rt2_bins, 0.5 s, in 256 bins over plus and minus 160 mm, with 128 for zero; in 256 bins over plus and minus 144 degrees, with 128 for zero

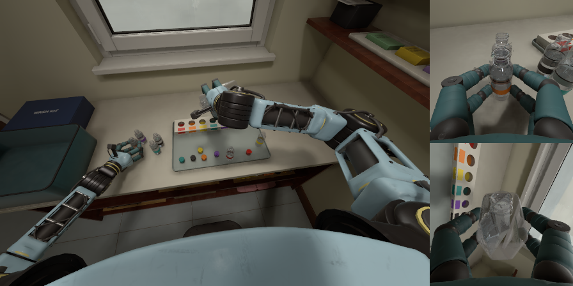R 521 -62 277, 84 10 -54, 49 29 82, 50, tips 19 -33 131, 19 33 131, -19 33 131, -19 -33 131. L 532 302 43, 89 -29 -35, -31 -95 -1, 24, tips 19 20 130, 19 -21 130, -19 -21 131, -19 20 130. Base. Head -8 56. Camera 123 -9 603, 55 -8 -83, -14 -99 0

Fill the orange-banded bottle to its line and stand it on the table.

0 128 128 128 128 128 128 175 128 128 128 128 128 128 128 128 128 128 128 128 128 128 128 128 128 128 234 128 128 128 128 128 128 128 128 128 128 128 128 128 128 128 128 128
